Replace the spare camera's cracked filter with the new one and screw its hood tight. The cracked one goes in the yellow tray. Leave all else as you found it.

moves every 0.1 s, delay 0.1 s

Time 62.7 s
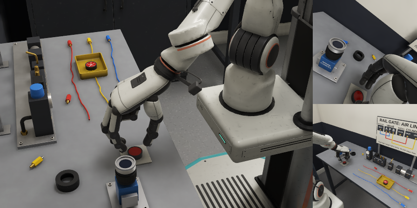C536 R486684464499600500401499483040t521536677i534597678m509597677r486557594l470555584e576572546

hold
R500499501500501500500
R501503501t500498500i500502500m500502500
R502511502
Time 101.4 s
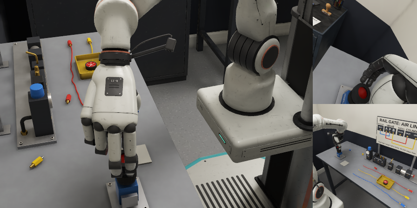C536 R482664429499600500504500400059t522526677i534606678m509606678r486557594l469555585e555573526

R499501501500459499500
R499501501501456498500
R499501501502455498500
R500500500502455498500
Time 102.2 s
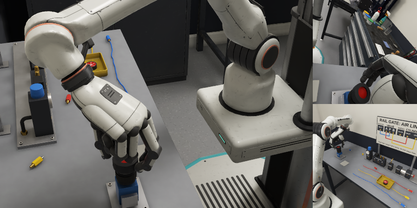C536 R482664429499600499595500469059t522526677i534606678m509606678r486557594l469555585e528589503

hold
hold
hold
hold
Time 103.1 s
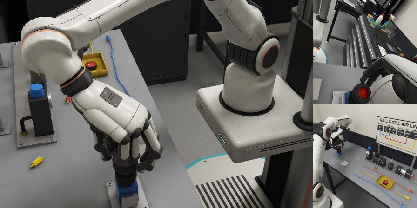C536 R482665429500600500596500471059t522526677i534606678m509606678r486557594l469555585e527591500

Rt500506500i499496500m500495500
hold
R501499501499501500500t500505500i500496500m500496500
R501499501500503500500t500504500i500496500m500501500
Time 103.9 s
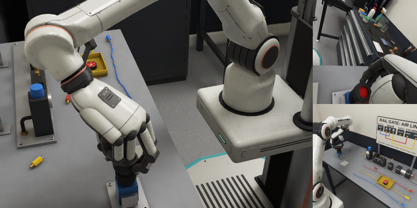C536 R482666429500600501588500453046t521534676i534601678m509601677r486557592l470555583e528589503

R501498502499545501500r500500496l501501496
R502497502498547501500t504533490i498483496m499484495r500500496l501501497
R501497502498545501500t503533491m500485496r500501496l501501497
R501497502498542502500t503531491i498484496m500486496r500501496l500501497
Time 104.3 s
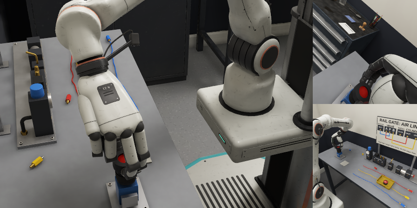C536 R482666429501600502540501408044t521535676i534600678m508600677r486557587l470557578e541578516

R501497502498538502500t503528493i498486497m500488497r500501496l500501497
R501497501498535502500t503525494i498488498m500489497r499501496l500501497
R501497501499531502500t502522495i498489498m500490497r499501497l500501497
R501498501500527502500t502521495m500491497r499502498
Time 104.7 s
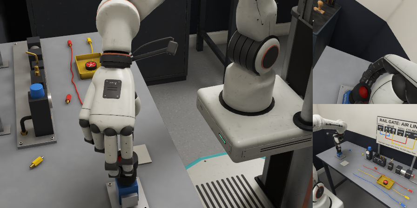C536 R482666429502600501478501402045t522534676i534601678m509600677r486558581l469559574e558572528

R501498501500525502500t502518496i499490498m500492498r500502498l500501498
R501498501500523502500
R501498501499521501500r500502499
R501498501500520501500t501517496i499491498
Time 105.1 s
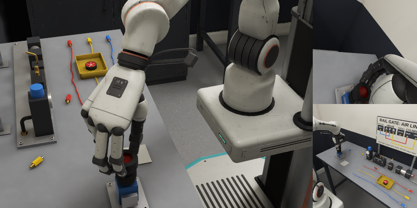C536 R482666429501600500448501414045t522534676i534601678m509600678r486560580l469560572e563572531

R501498501500520501500
R501498500500521501500t502518496
R501498500500521501500
R501498500501522501500
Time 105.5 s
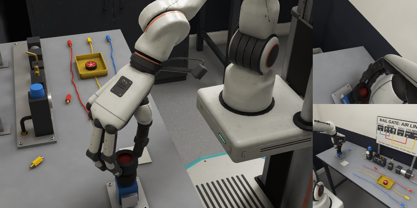C536 R482666429501600500424500435045t521534676i534601678m509601678r486561579l469560572e565571533

R501498500501524500500t502519496i498490498m500491497
R500498500501529500500
R500498500501534501500
R500498500501537501500
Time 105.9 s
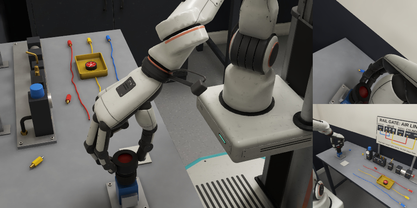C536 R482666429501600500403501477045t521534676i534601678m509600678r486561579l469560572e563572528

R500498500501541500500t503520495i499489497
R500498500501545500500
R500498500501547500500
R500498500501549500500t502522495i498489498m500490497
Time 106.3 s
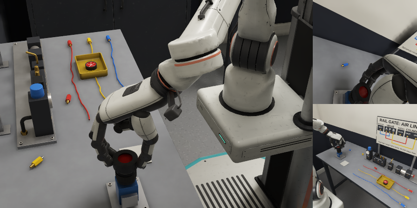C536 R483666429500600499406500534045t522534676i534601678m509600677r486561579l469560572e559574517

R499498501501549499500t502523494i498488497
R499498501501547499500
R499498501501541499500
R499498501501535499500
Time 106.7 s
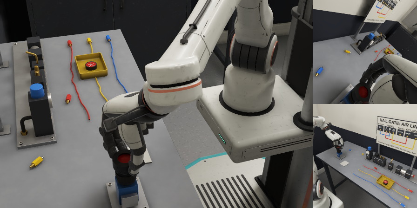C536 R483666429499600499453501588045t522534676i534600678m509600677r486561579l469560572e550583497

R500498501501523499500
R500498502501509499500
R500498502500502500500
hold
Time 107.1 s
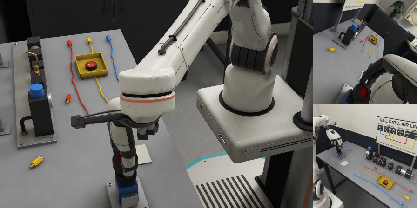C536 R482666428500600500479500598045t522534676i534600677m509600677r486561579l469560572e543591488

hold
Ri498489498
Rt501511498i499495499m500495499
R500497502500499500500t500499500i501500500m500500501
R500498502500498500500i500501500m500501500
R500498501500495500500t500499500i500502500m500502500
R501498501500483500500t500499500i500503500m500503500
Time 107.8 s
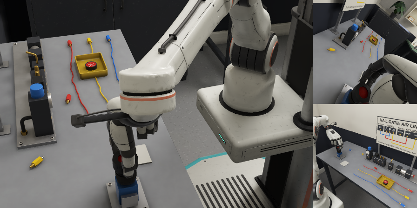C536 R482665429500600500478500597049t522531677i534601678m509601678r486561579l469560572e543590489

R501498502500470500500t500498500i500503500m500503500
R502498502500461501500t500497500m500503500
R501498501500455501500
R502498501499452501500t500498500r500500501l500500501
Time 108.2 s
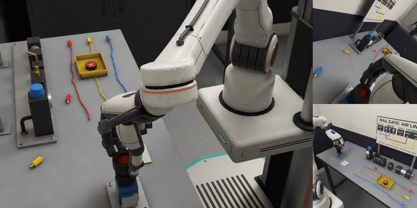C536 R482665429501600501434500575055t522528677i534605678m509605678r486561579l469560572e552580501

R502498502499451500500i500501500r500500504l500499502
R502498502499451501500m500501500r500499506l501497507
R501498502499452501500r500497510l501498505
R501498502498457501500l501498507
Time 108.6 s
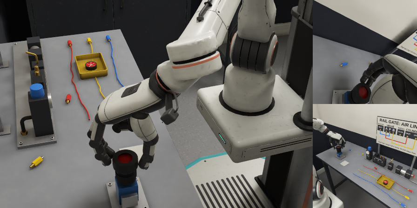C536 R482665429501600502402501519057t522527677i534605678m509606678r486561583l469558575e559574517

R500498502498461500500r499500503l501499506
R500498502498465500500r500500503l501498504
R500498502498470501500l500500502
R500498502498475501500r500499502l500500501
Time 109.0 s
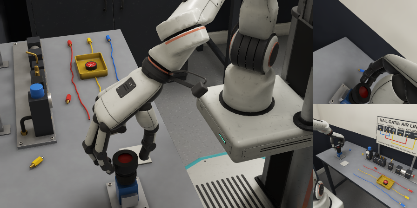C536 R483666429501600502409502458058t522527677i534606678m509606678r486559591l470556583e564572530

R499498502498477500500r500499501
R499499502499479500500r500499501
R499499502499480500500
R499499501499480499500
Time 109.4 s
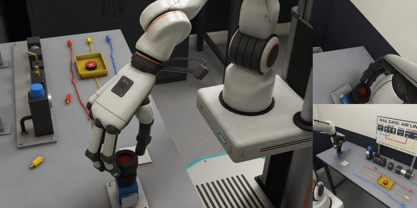C536 R482665429500600501430501428058t522527677i534606678m509606678r486557593l470556584e565571533

R499499501499480499500
R499499501499479499500
R500499501499478499500
R500500501499476499500
